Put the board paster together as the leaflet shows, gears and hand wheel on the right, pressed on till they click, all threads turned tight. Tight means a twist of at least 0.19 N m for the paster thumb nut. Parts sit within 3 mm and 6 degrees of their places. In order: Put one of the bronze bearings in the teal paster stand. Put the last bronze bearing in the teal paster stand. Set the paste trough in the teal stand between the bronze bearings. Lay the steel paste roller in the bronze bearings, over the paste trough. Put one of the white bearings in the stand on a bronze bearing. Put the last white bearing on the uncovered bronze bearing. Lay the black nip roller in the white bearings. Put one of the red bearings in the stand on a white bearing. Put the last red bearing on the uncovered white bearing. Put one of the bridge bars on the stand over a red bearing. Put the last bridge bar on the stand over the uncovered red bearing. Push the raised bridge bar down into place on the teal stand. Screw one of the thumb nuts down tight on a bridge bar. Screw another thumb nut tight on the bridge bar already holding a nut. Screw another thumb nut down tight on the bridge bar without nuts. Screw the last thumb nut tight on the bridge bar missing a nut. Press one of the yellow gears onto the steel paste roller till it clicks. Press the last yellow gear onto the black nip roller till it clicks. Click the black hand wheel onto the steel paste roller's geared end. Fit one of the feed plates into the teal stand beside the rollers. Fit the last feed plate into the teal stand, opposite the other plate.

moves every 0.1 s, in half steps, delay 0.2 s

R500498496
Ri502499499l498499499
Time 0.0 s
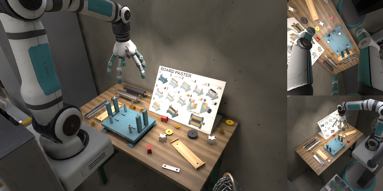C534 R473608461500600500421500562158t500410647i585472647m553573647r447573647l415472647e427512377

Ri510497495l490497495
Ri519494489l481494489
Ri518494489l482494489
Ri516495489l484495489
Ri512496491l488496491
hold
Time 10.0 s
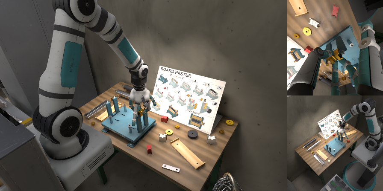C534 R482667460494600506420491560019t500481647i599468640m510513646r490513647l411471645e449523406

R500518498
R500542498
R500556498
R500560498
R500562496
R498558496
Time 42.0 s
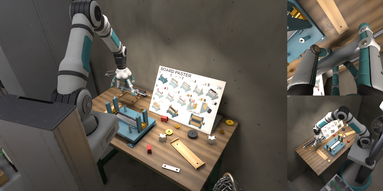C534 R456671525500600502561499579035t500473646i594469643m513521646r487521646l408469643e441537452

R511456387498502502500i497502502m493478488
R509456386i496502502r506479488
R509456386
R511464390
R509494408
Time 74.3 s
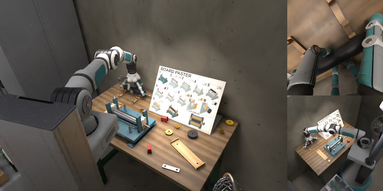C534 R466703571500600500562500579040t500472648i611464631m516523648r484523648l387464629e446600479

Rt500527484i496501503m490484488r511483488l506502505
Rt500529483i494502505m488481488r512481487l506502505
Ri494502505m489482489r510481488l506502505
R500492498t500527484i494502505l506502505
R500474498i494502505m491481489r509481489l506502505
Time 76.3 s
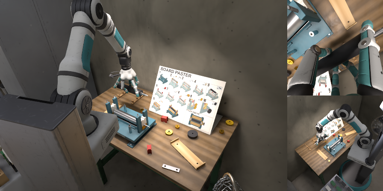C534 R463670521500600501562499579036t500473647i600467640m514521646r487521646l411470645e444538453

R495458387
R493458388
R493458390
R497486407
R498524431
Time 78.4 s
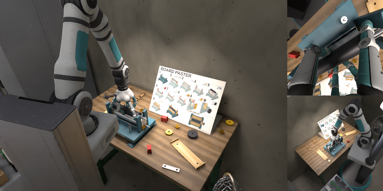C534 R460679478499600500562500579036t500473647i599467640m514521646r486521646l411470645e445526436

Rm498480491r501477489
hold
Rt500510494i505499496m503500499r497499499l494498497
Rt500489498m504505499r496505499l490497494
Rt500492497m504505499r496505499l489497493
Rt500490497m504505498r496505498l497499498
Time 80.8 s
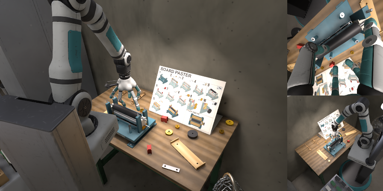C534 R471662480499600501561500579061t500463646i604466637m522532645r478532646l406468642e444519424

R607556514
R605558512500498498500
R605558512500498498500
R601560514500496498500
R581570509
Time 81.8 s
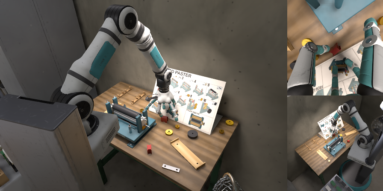C534 R515693487499600500558501581061t500463646i604466637m522531646r477531647l405469641e475546444

R498502498
hold
hold
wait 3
R498500500
hold
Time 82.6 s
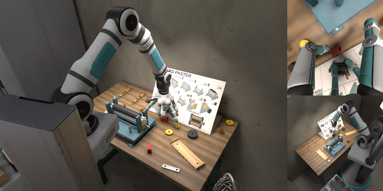C534 R515695487500600500558500581061t500463646i604466637m522531646r477531647l405469641e476548445

hold
hold
R496500496511498491500t500503500i509497492m499498500r502497500l482494488
R493504493520496482500t500504500m497495500r503496500
R494520495516498486500t500504500m495493500r503496500
R500536500509500495500t500504500m498497500r503496500
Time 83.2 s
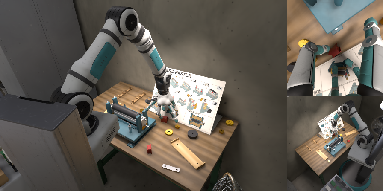C534 R514695487502600503558496582060t500463646i606466635m522531646r477531647l401468639e476547444

R504534502t500504500m498497500r503496500
R502522502t500501500m500500501r501499500
Rt500508497i498500502m495493498r505494497l502501502
R498500498t500501500i500499500m500499500r501499500l500500499
R500498498t500501500i500500501m499498500r501498500l500500499
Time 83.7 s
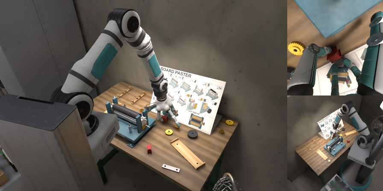C534 R514703487508599511557486581047t500469646i613464629m519526646r481525647l387463629e477550446

Rt500510496i497501503m494492496r506492496l503501502
Rt500499501i500501500m500500501r500500501l499500499
Rt500500502i501500499m499499501r501499501
Rt500499503m500500502r500500502
Rt500503501m498497501r502498501
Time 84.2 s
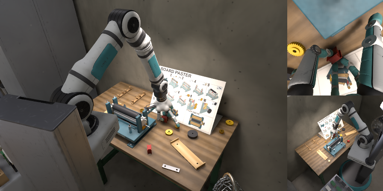C534 R514703487508599511557486581034t500476645i609465632m515520645r485520645l389464630e478550446

Rt500505500m497497500r502497500
Rt500505500m497496500r503496500
Rt500505500m497496500r503496500
Rt500505500m497496500r503496500
Rt500500499m497496500r500500499
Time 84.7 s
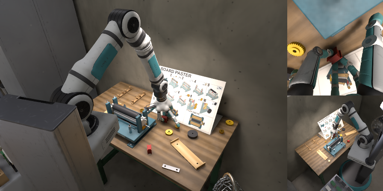C534 R514703487508599511557486581028t500479647i611464631m513518647r487518646l388464629e478550446

Rt500503498m498497498r502497498
Rt500508496i499500500m497495497r504494497l501500501
Rt500512494i496501503m496493495r505492496l503501503
R498494498t500512494i494502505m495492495r505492496l506502505
R496476496i495502504l506502505
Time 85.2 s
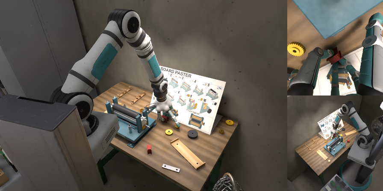C534 R514703487508599511557486581021t500481647i609465633m510515647r489516646l388464629e478550446

R493454495500502500500i497501502m496493496l506502505
R471438507500516500500i498500501l506502505
R447430522498532502500r504493496l506502504
R428436534498544504500i502499499m497492496l506502504
R421444541498550504500l507502504
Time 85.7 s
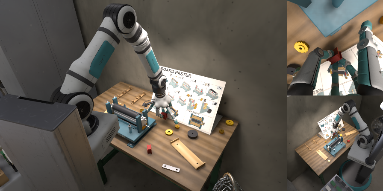C534 R510692488509599510563486576020t500482646i597468642m510514646r490515646l397467637e469540443

R414446544500554504500
R410446544500558504500r503492496l506502503
R407444536498562504500
R404442527498562502500l504501502
R402440513500562500500
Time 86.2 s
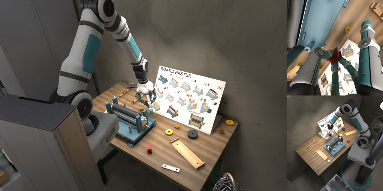C534 R486677500510599504593490536020t500482646i600467640m510514646r490515646l406469642e452532443

R401440501500562500500
R401442489498562500500i499501500m497492496l502501502
R402444479498560500500
R402444475500560500500i498501501r502492497l503501502
R404448473500560498500i495502503
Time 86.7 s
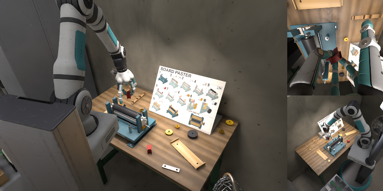C534 R458661501511599496597488478020t500482646i599468641m510514646r489515646l409470644e436523434

R424480477498548498500i494502503m498492496
R448520484498532498500
R473538491498518500500i496501502r503492496
R492532497i496501502
R502518498
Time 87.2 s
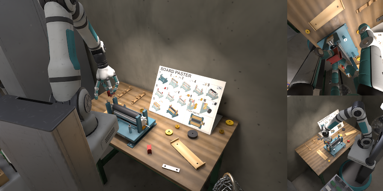C534 R438655495511599491580486441020t500482646i593470644m510514646r489515646l411471645e429520430

R502508496
hold
hold
hold
hold
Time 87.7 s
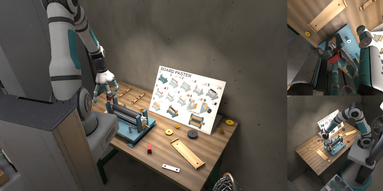C534 R437660495511599491578486439020t500482646i589471645m510514646r489515646l411471645e429522433

hold
R502498498
R504498496
hold
Rm499491496r502492496
R500498498
R500500498
R502504498502504504500
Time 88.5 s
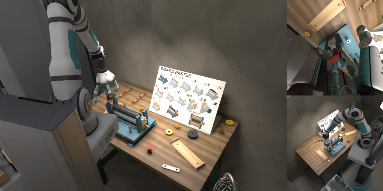C534 R438660495511599491578486439020t500481646i589471645m510514646r489515646l411471645e429522433

R502510496503506508500
R502512496501504508500
R502512498502502504500
R502510498502502502500
R500510496
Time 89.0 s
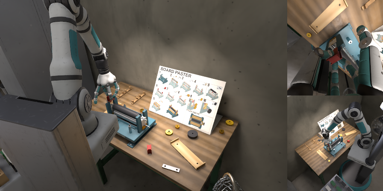C534 R438663495506599492577490437020t500481647i589471645m510514646r489515646l411471645e431523435

R502506496
hold
hold
R500516498
R500534498
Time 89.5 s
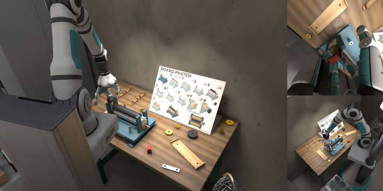C534 R438665495505600492576491436020t500481647i589471645m510514646r489514646l411471645e431524436

R502532498
R502522498t500512494r501492497
R500510496
hold
hold
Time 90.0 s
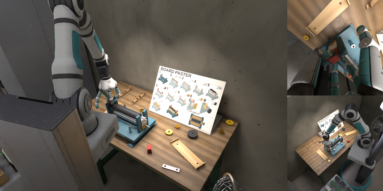C534 R438672495505600492576491436020t500481646i589471645m510514646r489514646l411471645e431527441

Rt500509495m499494497r501494497
Rt500503498m500498499r500498499
Rt500499500m501500500r499500500
R500496496m501500500
R500476496t500499500m501501500r499501500
R505452494500496500500
R521448478500472502500t500498500m502502500r498503500
R537456460497446506500t500494499i508497496m504506500r496505500l492497496
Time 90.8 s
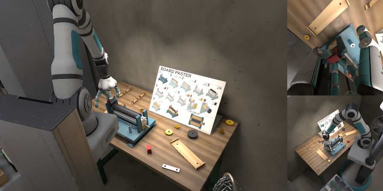C534 R438668495505600492577491436024t500479647i589471645m511515646r488516646l411471645e431526439

R549474445497430506500t500495498i513496492m505506500r496506500l487496492
R556488436497420506500i513496492m504505501l487496492
R561496428495416506500t500515495i513496491l487496491
R557496440497418506500t500506498i511497492l490497493
R551496443497420506500t500502500i509497493l492497494
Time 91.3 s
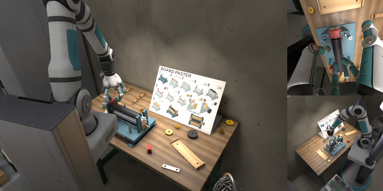C534 R451660482504600494600496498041t500470646i603466637m516522647r484522646l397467637e435518423

R551494445498420504500m500501500l494498495
R551494445498422504500i503499497
R551494443498422504500
R551494445500422504500
R551494445500424504500i503499497
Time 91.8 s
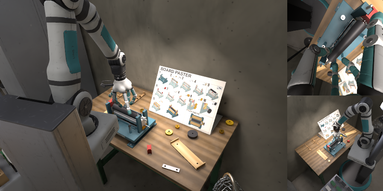C534 R463659468503600495579501561040t500472646i612464630m516523647r484522646l388464630e437516416

R550494447498426504500
R548496449498426502500
R548496449500424502500l498499498
R544500449500424502500
R542506450500426502500
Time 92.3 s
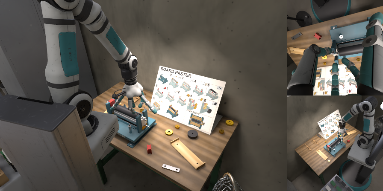C534 R478658453502600497511503599040t500472646i612464630m516523647r484522646l388464630e439514407

R538518454500424502500
R531532455500420502500
R521546456500418502500
R513560459500416502500
R508572463500414500500
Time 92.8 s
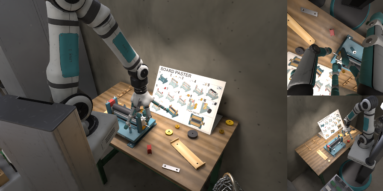C534 R488665440501600499440501580040t500472646i612464630m516523647r484522646l387463629e447515407

R504582464500414500500
R502582466502418500500
R502574468502424500500
R499560474500442500500
R498546486500468500500
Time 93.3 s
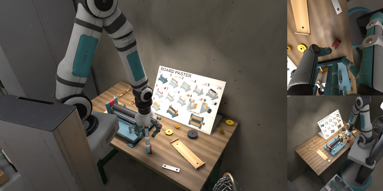C534 R489687431500600500401500514040t500472646i612464630m516523647r484522646l387463629e468525417

R498532496500488500500
R500518498
R500508498
hold
hold
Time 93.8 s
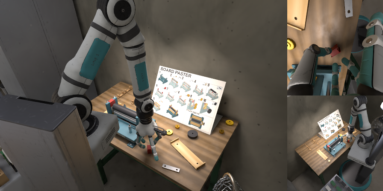C534 R489695429499600500400499500040t500472646i612464630m516523647r484522646l387463629e476532421

hold
hold
R498498500
hold
R498500500
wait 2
R500520500
R500538502500498498500
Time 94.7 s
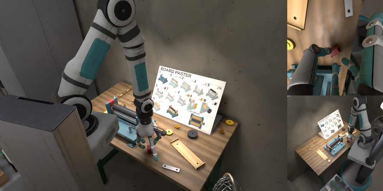C534 R489695429500600500400500500040t500472646i612464630m516523647r484522646l387463629e476532421

R500536500
R500524500
R498512498500500500500
hold
hold
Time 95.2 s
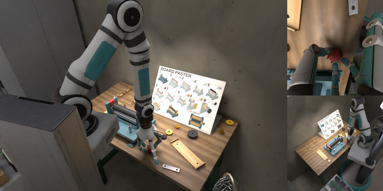C534 R489703429500600500400500499040t500472646i612464630m516523647r484522646l387463629e482538425

R500498500
Rt500501501i501500499m499498500r500499501
Rt500504501m497496500r502497501
Rt500505500m497496500
Rt500506500m497495500r503495500
Rt500506500i502499498m497495500r504495500
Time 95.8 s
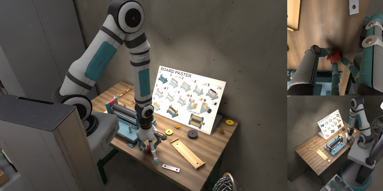C534 R489703429500600500400500499034t500475647i611464631m514520647r485521647l387463629e482539426

Rt500505500m497495500r504495500
Rt500506500m496495500r504495500
Rt500501499m499499499r504495499
Rt500504498m498497498r502497498l501500501
Rt500508495i498500501m496494496r504494496l503501503
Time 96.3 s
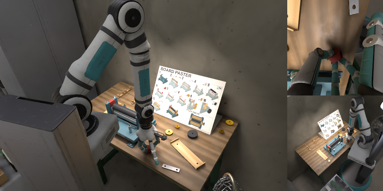C534 R489703429500600500400500499022t500481648i612464630m511515648r489515648l387463629e482539425

R500494498t500513493i495502504m494492495r505492494l506502506
R500474498i493502506m495492495l507503507
R498450500500502500500i494502505r505492495l507503506
R495422511500510500500i496501503l507502506
R493400527500518500500m496492496r504492495
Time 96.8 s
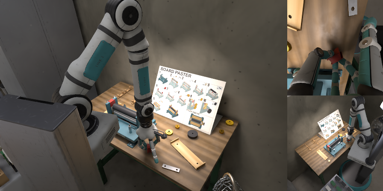C534 R489699429500600500400500499020t500482646i604466637m510514646r490515646l393465634e480537424

R489392539500524500500i498501501l503501502
R489392545500528500500
R488392551500534502500i498501501m497491496r504491496l502501501
R487396559502538502500i495502503l503501502
R484406571502544502500
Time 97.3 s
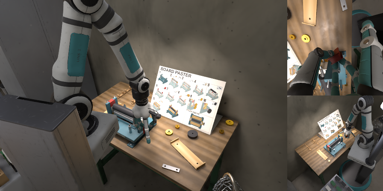C534 R486668441501600500403501524020t500482646i599468640m510514646r490515646l401468640e449516410

R483424579500550502500i495502503l504501502
R486472569500546502500
R490516553500534502500i497501501r503491495
R497532530500518502500l503501501
R501530508502506500500i497500501l503501502
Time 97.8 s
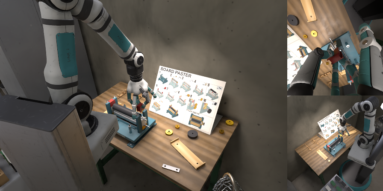C534 R482654457500600500418500558020t500482646i594470643m510514646r490514647l405469643e439514406

R500520498i497501501l504501502
R498508496
hold
R500500498
hold
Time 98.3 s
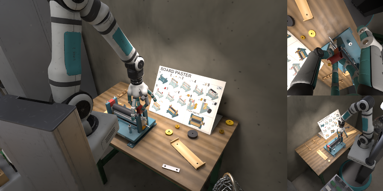C534 R482660460500600500422500562020t500481646i589471645m510514646r490514646l410470645e444516412

hold
R502504500498500502500
R502508502496500502500m498491496r502491496l501501500
R502512502496500502500
R502512500
R502512498
R502512498
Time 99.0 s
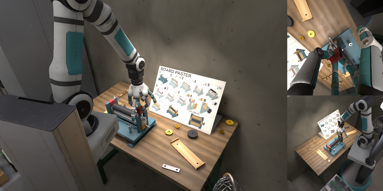C534 R482662461499600498422501562020t500481646i589471645m510514646r490514646l411471645e446517415

R500508498
hold
hold
R500516498
R500534498
